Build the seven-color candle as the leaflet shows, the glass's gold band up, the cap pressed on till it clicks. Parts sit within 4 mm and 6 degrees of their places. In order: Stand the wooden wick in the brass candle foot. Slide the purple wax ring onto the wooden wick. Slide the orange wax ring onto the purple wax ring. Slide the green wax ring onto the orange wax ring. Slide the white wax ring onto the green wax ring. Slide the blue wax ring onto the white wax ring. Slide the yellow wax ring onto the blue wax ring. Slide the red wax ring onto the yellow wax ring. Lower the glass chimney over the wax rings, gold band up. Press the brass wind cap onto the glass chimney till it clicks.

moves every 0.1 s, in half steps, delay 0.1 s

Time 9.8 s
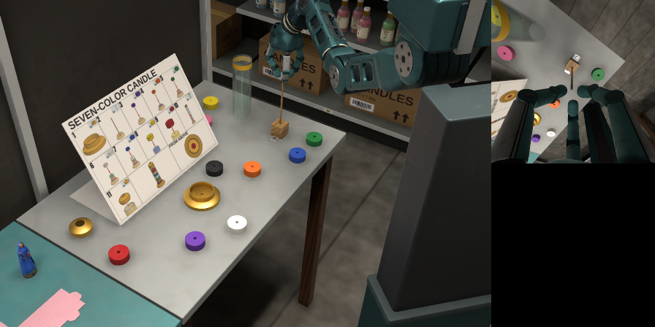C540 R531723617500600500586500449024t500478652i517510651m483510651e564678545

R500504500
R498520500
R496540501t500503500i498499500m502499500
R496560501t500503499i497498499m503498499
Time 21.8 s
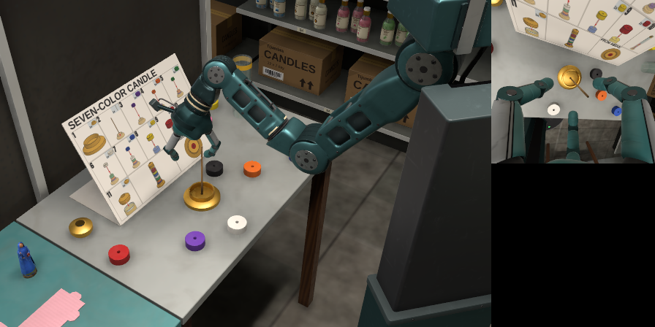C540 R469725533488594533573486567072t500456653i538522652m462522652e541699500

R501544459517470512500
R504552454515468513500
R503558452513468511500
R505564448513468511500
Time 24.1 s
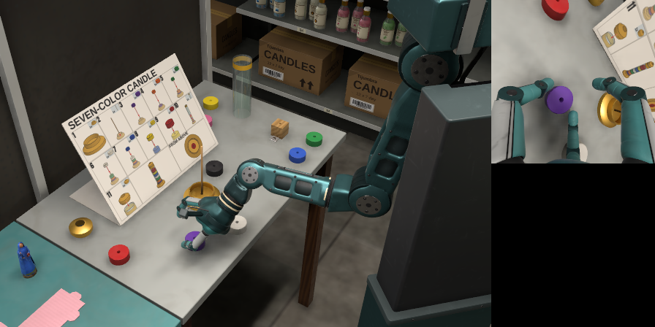C540 R471766504444576533525478594071t500456653i538522652m462522652e570712483

R500506500t500505500i496498500
R500502500t500505500i496498500m504497500
R500502500t500505500i496498500m504497500
R500502500t500504500i496498500m504497500
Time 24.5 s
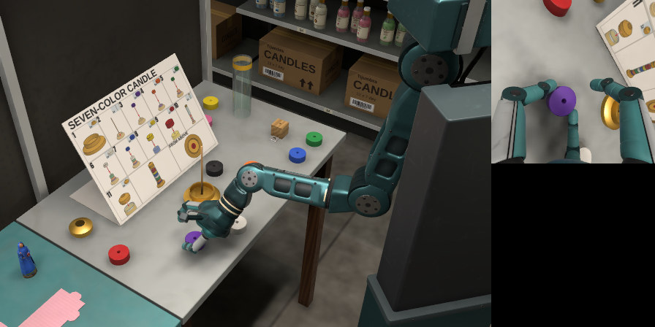C540 R471768504444576533525478594061t500462653i534520652m466520653e570712483

R502502500t500504499i495497499m505497499
Rt500513496i485491495m516491495
R500502500t500521492i476486489m526485488
Rt500518493i482489492m523487490
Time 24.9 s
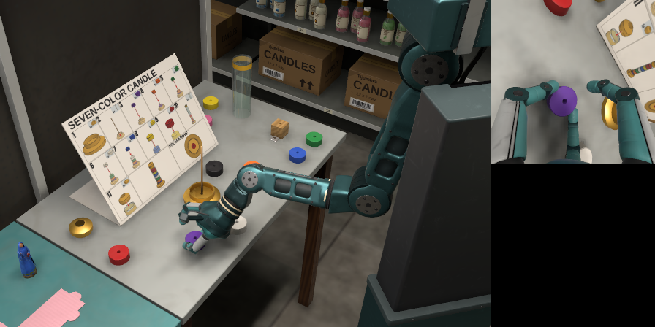C540 R471768504444576533525478594051t500465652i527516651m469518652e570712483

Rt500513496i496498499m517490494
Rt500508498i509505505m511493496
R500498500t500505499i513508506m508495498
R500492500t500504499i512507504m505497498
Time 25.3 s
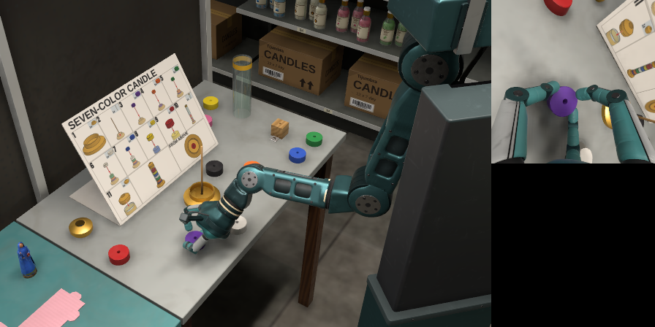C540 R471769504444576533525478594040t500466652i514508646m470517652e570712483

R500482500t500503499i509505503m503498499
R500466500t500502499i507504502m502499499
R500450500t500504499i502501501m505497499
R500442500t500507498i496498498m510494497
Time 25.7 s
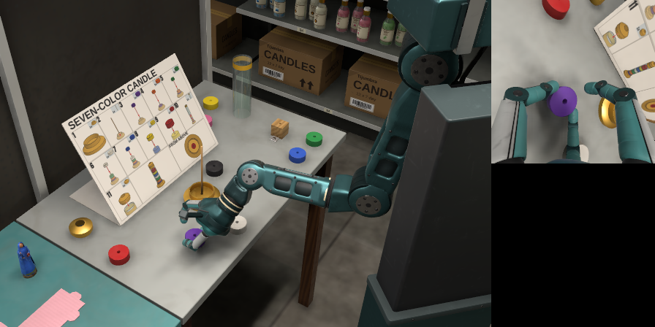C540 R471765504444576533525478594051t500465652i526515651m468518652e571712483

R500440500t500512497i489494496m515491495
R500450500t500513496i489494495m516490494
R500464500t500514496i492495497
R500480500t500510497i499500500m513492496
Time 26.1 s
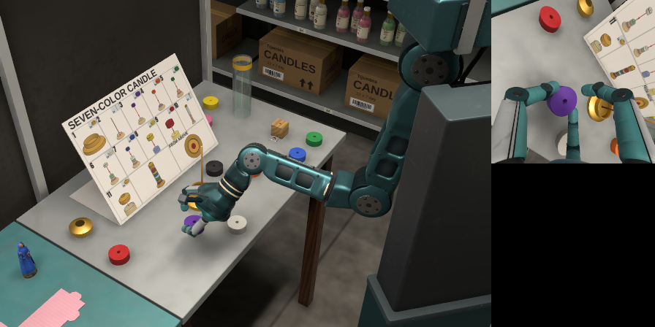C540 R471753504444576533525478594044t500466652i519511648m470518652e571712483

Rt500507498i505503503m510494497
Rt500505499i508505504m507496499
Rt500504499i508505503m506497499
R500498502t500503499i507504502m504498499
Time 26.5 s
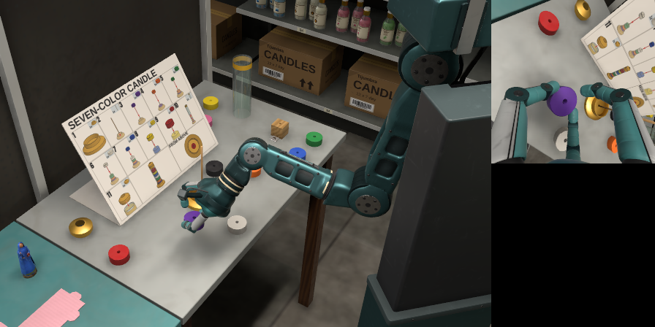C540 R471750504444576533525478594044t500466652i519511649m469518652e570712483

R507486513500502500500m503498499
R515472529498504498500t500503500
R525454548498508498500t500505499i498499500m507496498
R533438562498512498500t500509498i493496498m512493496
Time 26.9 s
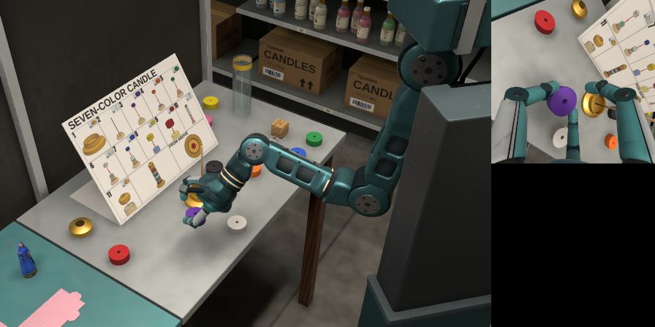C540 R472748507445576533526478594052t500466652i527516651m468518653e570712483

R539430571499514496500i494496498m512493497
R540426575500514498500t500507498i497498499m509495498
R536426576500514500500t500505499i502501501m507496499
R531430575502514500500t500504499i504503502m505497499
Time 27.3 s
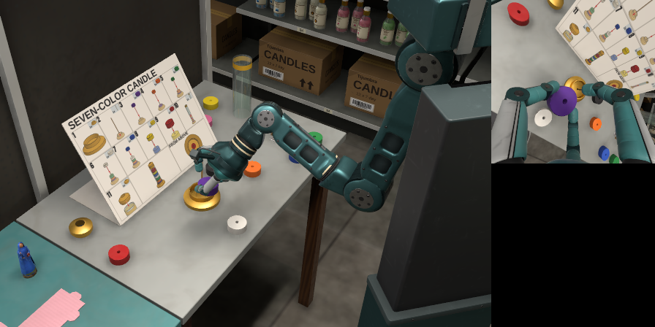C540 R480734521449577537534479592046t500466653i521512650m469518652e569712487

R518442572502512500500i505503502
R504456565502510502500t500503499i504502501m504498499
R493474551i503502500
R490486535502504500500t500502499m503498499
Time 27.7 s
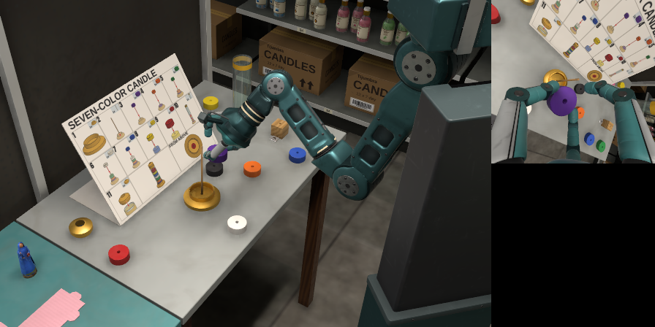C540 R485721536451576542542479588050t500466653i526515652m469518653e564710494

R492494518i502501500
Rt500503499i500500501m504498499
Rt500507499i496498499m509495498
Rt500510498i491495497m513493496
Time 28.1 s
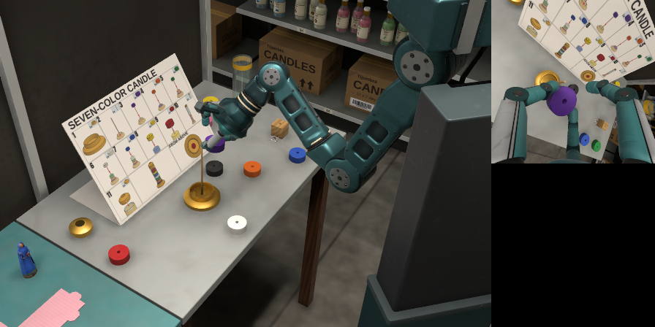C540 R483720541452576543543478587053t500465652i528516652m469518653e561708497

Rm512493496
Rt500507498i498499499m509495497
Rt500505498i503502501m507496498
Rt500504499i505503502m506497499
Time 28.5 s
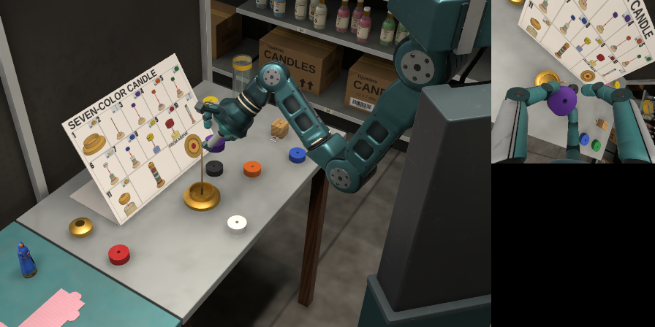C540 R483719541452576543544478587045t500466653i521512649m469518653e561708497

R498498500t500503499i506503502m504498499
R485498505502500498500t500503500m504498499
R470500511503500493500t500502500i503502501m503499499
R462502513504500491500i502501501
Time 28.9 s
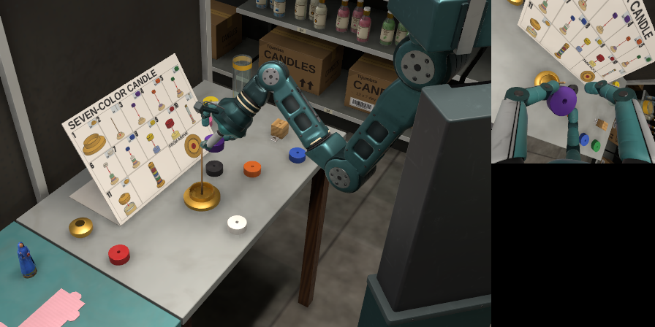C540 R482719542452576544543477587051t500465653i526515651m469518653e560708497

R462504513504500491500
R473506508i501501500
R487506505502500498500
R496508501
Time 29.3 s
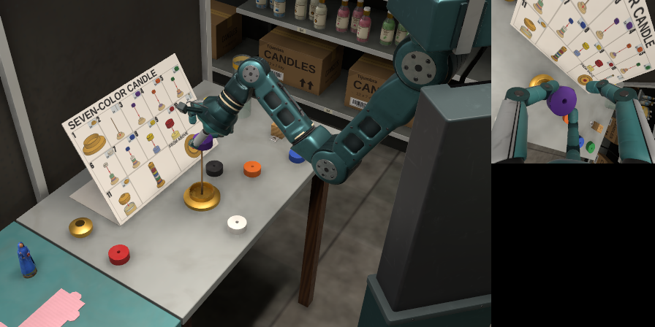C540 R475720544457578546542473587053t500465653i528516652m468518653e553705500

R500508500
R502514500
R500522502t500503499
R499532504497500503500m504498499
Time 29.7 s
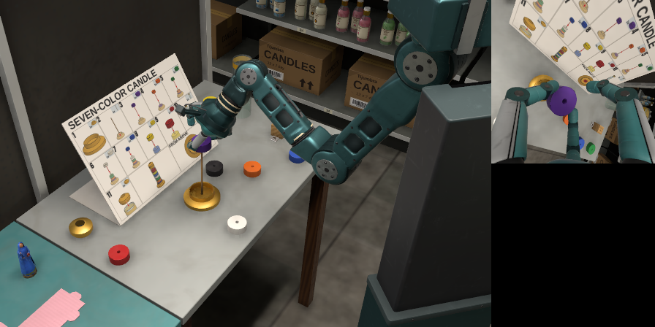C540 R474722544457578546542472586053t500465653i529517652m468518653e553705500

R497538507495500505500m504498499
R497542507492500508500t500503499i499499500m505498499
R497544507492500510500t500504499i498499500m506497499
R497546507494500508500t500505499i497498500
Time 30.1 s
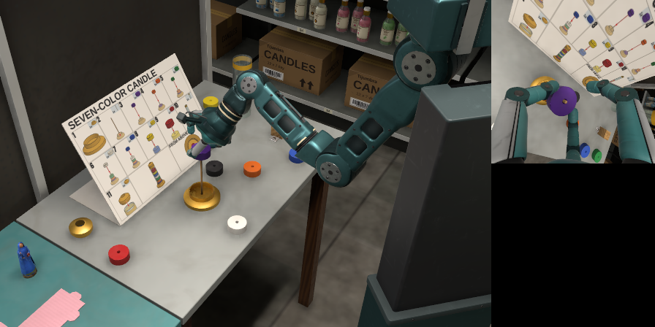C540 R473730545455578543543477587053t500465653i529517652m468518653e556706499

R498544502
R498544500t500504499i500500499m505498499
R500546500t500503499i501501500m504498499
R500548500i502501500m504498499
